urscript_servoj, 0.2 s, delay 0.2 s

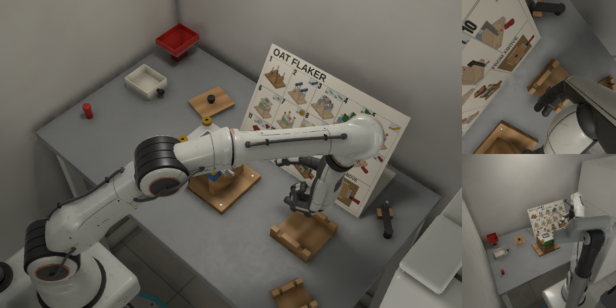R joints 37 43 53 -40 134 3, 573 -264 978, -15 84 -52, -14 -53 -83, 80, tips 22 17 177, 33 117 178, 9 119 178, -14 57 94, -30 56 85. Torso joints 418. Base. Camera -110 -724 2101, 45 43 -78, 67 -74 -2
servoj([0.6423, 0.7584, 0.9245, -0.6940, 2.3319, 0.0607])
rq_move(106)
set_thumb([0.022, 0.017, 0.177])
set_index([0.033, 0.117, 0.178])
set_middle([0.009, 0.119, 0.178])
set_ring([-0.014, 0.057, 0.094])
set_little([-0.030, 0.056, 0.085])
set_torso([0.418])
set_base([0.000, 0.000, 0.0000])

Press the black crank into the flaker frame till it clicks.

servoj([0.6301, 0.7961, 0.7836, -0.6990, 2.1342, 0.0263])
rq_move(166)
set_thumb([0.022, 0.032, 0.177])
set_index([0.033, 0.097, 0.178])
set_middle([0.009, 0.098, 0.178])
set_little([-0.030, 0.056, 0.084])
set_base([0.000, 0.000, 0.0003])
